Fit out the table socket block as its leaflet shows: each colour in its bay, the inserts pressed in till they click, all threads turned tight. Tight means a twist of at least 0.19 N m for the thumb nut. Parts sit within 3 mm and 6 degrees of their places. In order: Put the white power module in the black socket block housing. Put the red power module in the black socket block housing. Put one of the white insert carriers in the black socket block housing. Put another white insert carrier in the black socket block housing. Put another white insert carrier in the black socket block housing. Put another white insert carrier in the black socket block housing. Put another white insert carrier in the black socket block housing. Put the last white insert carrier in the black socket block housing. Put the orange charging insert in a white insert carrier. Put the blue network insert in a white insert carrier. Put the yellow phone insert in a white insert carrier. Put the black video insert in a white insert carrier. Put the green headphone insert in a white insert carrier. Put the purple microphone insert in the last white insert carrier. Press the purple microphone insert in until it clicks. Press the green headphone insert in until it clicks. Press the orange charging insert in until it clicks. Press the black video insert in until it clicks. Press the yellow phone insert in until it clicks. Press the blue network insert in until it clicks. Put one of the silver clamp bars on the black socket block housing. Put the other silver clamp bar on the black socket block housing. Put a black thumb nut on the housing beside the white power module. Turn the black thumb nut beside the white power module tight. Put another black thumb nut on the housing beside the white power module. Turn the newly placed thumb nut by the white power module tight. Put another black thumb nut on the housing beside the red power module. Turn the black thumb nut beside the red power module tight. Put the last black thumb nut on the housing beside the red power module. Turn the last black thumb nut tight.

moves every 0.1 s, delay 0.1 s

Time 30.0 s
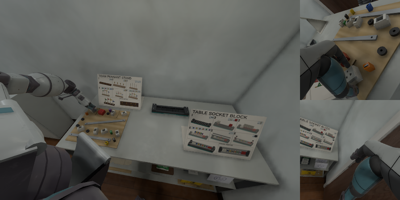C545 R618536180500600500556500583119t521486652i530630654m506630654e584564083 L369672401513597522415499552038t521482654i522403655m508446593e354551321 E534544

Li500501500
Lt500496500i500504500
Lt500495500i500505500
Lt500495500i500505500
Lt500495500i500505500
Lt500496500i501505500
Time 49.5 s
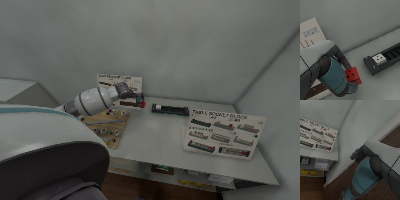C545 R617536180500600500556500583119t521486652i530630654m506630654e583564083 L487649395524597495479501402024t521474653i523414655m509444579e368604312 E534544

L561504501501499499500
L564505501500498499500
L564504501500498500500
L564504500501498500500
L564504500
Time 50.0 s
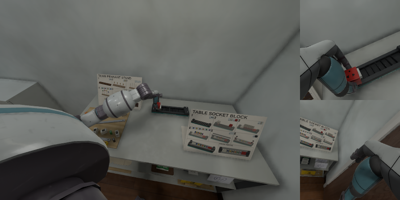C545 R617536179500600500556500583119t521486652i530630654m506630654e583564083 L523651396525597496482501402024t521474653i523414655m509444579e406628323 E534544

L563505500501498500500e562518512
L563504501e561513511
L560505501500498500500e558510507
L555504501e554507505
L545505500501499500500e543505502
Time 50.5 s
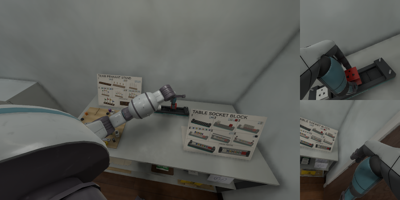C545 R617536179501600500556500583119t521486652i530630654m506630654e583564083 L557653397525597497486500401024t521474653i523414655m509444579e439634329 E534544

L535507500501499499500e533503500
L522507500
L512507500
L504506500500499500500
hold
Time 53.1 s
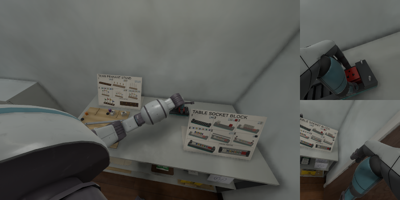C545 R617536179500600500556500583119t521486652i530630654m506630654e583564083 L571669398530595498488502401027t522476653i522412655m509444579e448639324 E534544

L500482500t500506500i499492500m500501504e499495507
L500476500t499507500i499491500m500502508e500493510
L500476500t500504500m500502509
L500480501t500501500m500500509
L501486500
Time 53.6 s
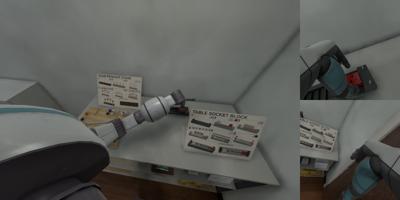C545 R617535179500600500556500583119t521486652i530630654m506630654e583564083 L571658398530595499488502401038t522482653i521402655m509446587e448637327 E534544

L500494500m500499504
Lm500500502
hold
hold
L490498504500502500500t500496500i501504500
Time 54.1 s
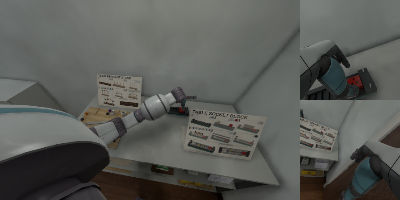C545 R617535179500600500556500583119t521486652i530630654m506630654e583564083 L571656398530595498488502401038t522482653i521402655m509446593e448636328 E534544

L478494509500504501500t500493500i501508500
L463490515500506502500t499490500i501510500
L451488520500508502500t499491500i500506500e454482512
L444487522500509502500t500497500i501505500e446477512
L441484522500510502500t500497500i500503500
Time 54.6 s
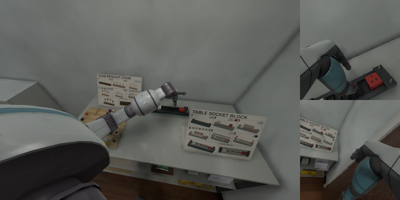C545 R617536179500600500556500583119t521486652i530630654m506630654e583564083 L550651406526596496476502403022t521472653i522412655m509446593e428629332 E534544

L440484520500511503500i501506499
L439484518500511503500t500499500i500501500
L439483515500511503500t500499500
L438482512501511503500
L437481507501512503500
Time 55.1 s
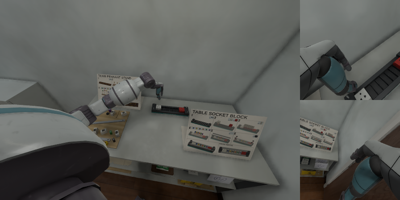C545 R617536179500600500556500583119t521486652i530630654m506630654e583564083 L517642415519598494457502410020t521470653i523415655m509446593e399613334 E534544

L437481501501512503500
L438481493501512503500e441449488
L442483487501513503500
L454490485500511502500
L467498484500508501500
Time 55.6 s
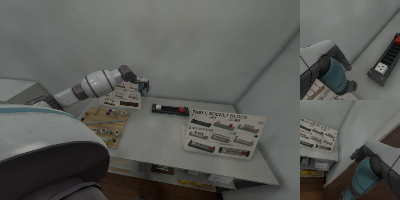C544 R618536180500600500556500583119t521486652i530630654m506630654e584564083 L486633411512599494438502422019t521470653i523415655m509446593e370587327 E534544

L473502484500506502500
L475502485500506502500e474450492
L479503487500505501500e480448496
L486504488500504501500e487461497
L490505488500503501500e492480495
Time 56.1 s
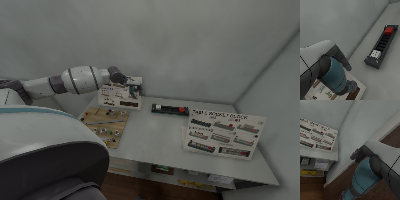C545 R617535179500600500556500583119t521486652i530630654m506630654e583564083 L474635402509599494430502429019t521470653i523415655m509446593e358563323 E534544

L490505489500503500500e492496490
L490505489500503500500e493512486
L489505489499503501500e493523483
L489504490500503501500e494525482
L489506489500503501500e494521482
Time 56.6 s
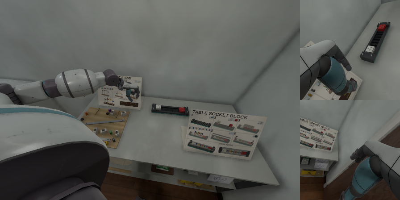C545 R617535179500600500556500583119t521486652i530630654m506630654e583564083 L469637397507600494427501432019t521470653i523415655m509446593e354567317 E534544

L486507482501504501500e492522475
L478513468501507502500e487528460
L471518456502509502500e484531446
L469517449502510502500e484528439
L470518445502511502500e486520438
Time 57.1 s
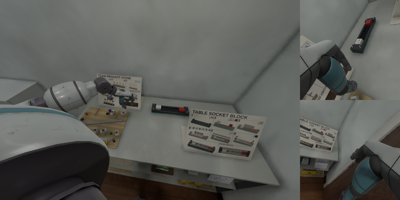C545 R617535179500600500556500583119t521486652i530630654m506630654e583564083 L456644378504600497418502443019t521470653i523415655m509446593e347585290 E534544

L473519443501511502500
L476518445501510502500
L478520447501509502500
L481521453501508501500
L485521463501506501500
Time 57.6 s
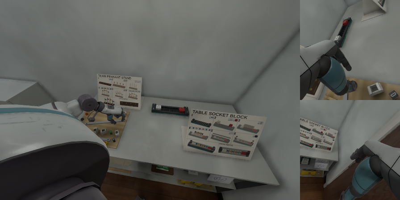C545 R617536179500600500556500583119t521486652i530630654m506630654e583564083 L443654352501600501410501457019t521470653i523415655m509446593e342590263 E534544

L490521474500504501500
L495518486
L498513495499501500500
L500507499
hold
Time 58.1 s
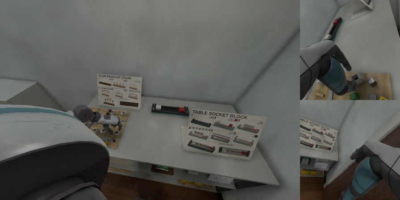C545 R617536179500600500556500583119t521486652i530630654m506630654e583564083 L439663342501600501407501462019t521470653i523415655m509446593e342590249 E534544

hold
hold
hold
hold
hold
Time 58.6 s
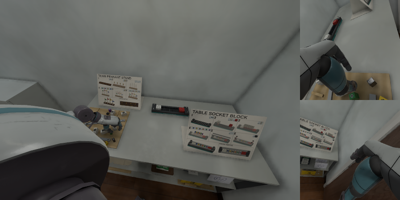C545 R617536179500600500556500583119t521486652i530630654m506630654e583564083 L439663342500600501407501462019t521470653i523415655m509446593e342590249 E534544

hold
L499490501
L499480503
L497472509
L493470517
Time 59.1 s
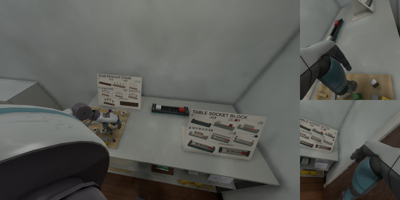C544 R617536179500600500556500583119t521486652i530630654m506630654e583564083 L439656344501600501407501462019t521470653i523415655m509446593e341588250 E534544

L491474522
L491482521
L493488516
L496492511
L498496505
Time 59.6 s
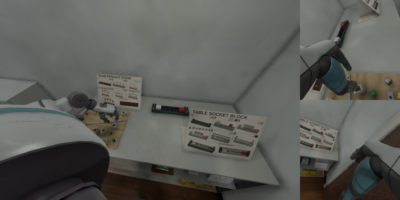C545 R617536179500600500556500583119t521486652i530630654m506630654e583564083 L435646353501600501407501462019t521470653i523415655m509446593e340586257 E534544

hold
hold
hold
L497507502e499497501
L494515505500501500500
L492523506
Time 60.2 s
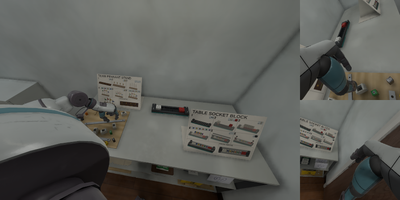C545 R617535179500600500556500583119t521486652i530630654m506630654e583564083 L433648354500600501407501463019t521470653i523415655m509446593e340585257 E534544

L492527507501501500500
L493527505
L496523503
L498517501
L499511500
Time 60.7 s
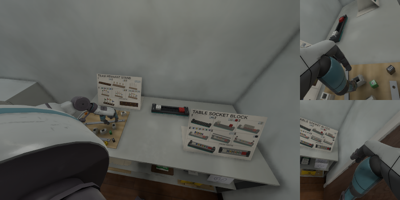C545 R617535179500600500556500583119t521486652i530630654m506630654e583564083 L430660356500600501407501464019t521470653i523415655m509446593e341587258 E534544

L499505500
L500501500
hold
hold
L500506501
L501512501
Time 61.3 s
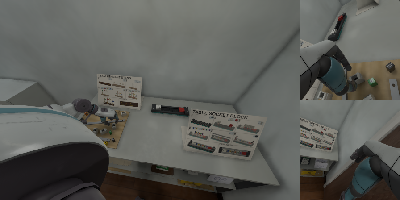C545 R617535179500600500556500583119t521486652i530630654m506630654e583564083 L430663357500600502407501464019t521470653i523415655m509446593e342589258 E534544

L501515501
L500514501
L500512500
L500508500
hold
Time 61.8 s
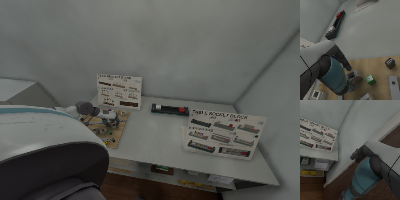C545 R617535179500600500556500583119t521486652i530630654m506630654e583564083 L430670357500600502407501464019t521470653i523415655m509446593e343591259 E534544

hold
hold
Lt500496500i500504500
Lt500495500i500506500
Lt500495500i501506500
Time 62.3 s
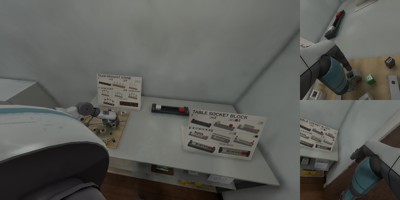C545 R617535179500600500556500583119t521486652i530630654m506630654e583564083 L430670357500600502407501464015t521467653i523418655m509446593e342591259 E534544

Lt500495500i501506500
Lt500495500i501506500
Lt500496500i501506500
Lt500498499i500504499
Lt501492497i501508497m500500497
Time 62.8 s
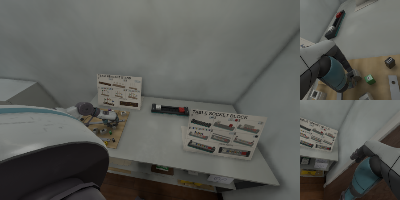C545 R617535179500600500556500583119t521486652i530630654m506630654e583564083 L430670357500600502407501464008t522463654i524423656m509446593e342591259 E534544

Lt501486496i502513496m500501496
Lt501485496i502513496
L500494500i502514496m500500496
L500484500m500500496e497491503
L506473502500501500500m500500496e496488506
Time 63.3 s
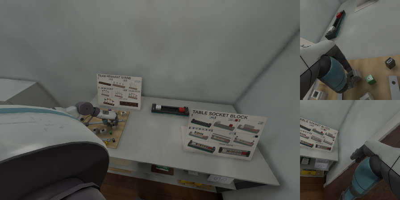C545 R617535179500600500556500583119t521486652i530630654m506630654e583564083 L430668357500600502407501464006t521462653i524425655m509446587e342589259 E534544

L517463506500503500500m500500496
L531466512499504500500
L546477518499506500500m500500496
L555489522500507500500
L559496524500507500500t502486496m500499497e514479576
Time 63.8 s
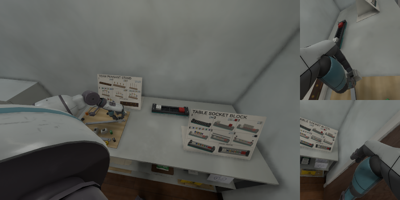C544 R618536180500600500556500583119t521486652i530630654m506630654e584564083 L447654364500600501404501471006t521462653i524425655m509446581e343586275 E534544

L550499520500506500500e515475568
L535500514500505499500e513479548
L525499509501504498500e511480535
L522500507501503499500e511480532
L522500507500502499500e514474535
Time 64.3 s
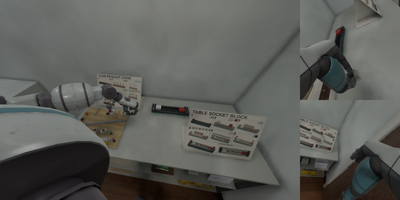C545 R617536179500600500556500583119t521486652i530630654m506630654e583564083 L468653372500600501402500480007t521462653i524425655m509445579e350573307 E534544

L521500509500502499500e514467535
L516501508
L513501506500502499500
L512500504500502499500
L512500504
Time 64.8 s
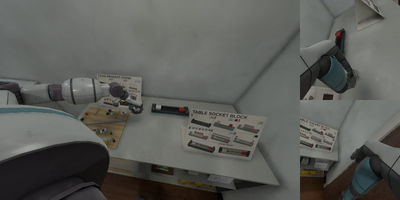C545 R617536179500600500556500583119t521486652i530630654m506630654e583564083 L477653375500600501401500484007t521462653i524425655m509445579e356566320 E534544

L512500504501502499500e508532497
L513500505e510533497
L513501505500501500500e511531498
L513499505500501500500e513528500
L512501504500502500500e514528500
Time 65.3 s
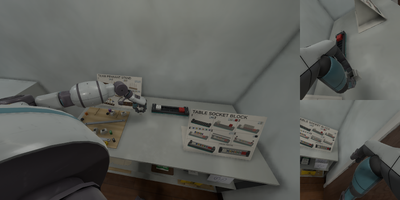C545 R617536179500600500556500583119t521486652i530630654m506630654e583564083 L485653378501600501401501487007t521462653i524425655m509445579e362586319 E534544

L521500508500503500500e523538503
L532500512500504500500e535543511
L540500515500505501500
L547500518501506501500
L553500520501507500500
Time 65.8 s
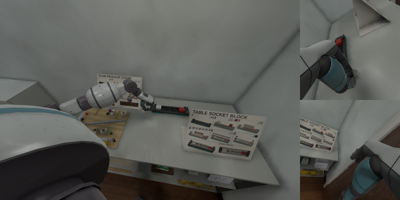C545 R617535179500600500556500583119t521486652i530630654m506630654e583564083 L502653385500600501400500495007t521462653i524425655m509445579e381605326 E534544

L557500520500507500500
L558499521501507500500
L555499521501507499500
L551500519501506499500
L543502516501505500500
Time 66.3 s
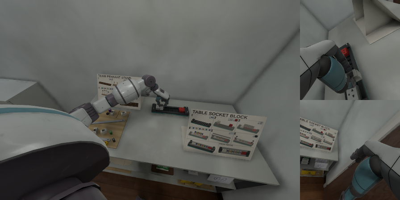C545 R617536179500600500556500583119t521486652i530630654m506630654e583564083 L530653395501600501400501508007t521462653i524425655m509445579e408615337 E534544

L535503513501504500500
L523504509
L513506504501501500500
L505506501501501500500t503486497m500499499
L501502501
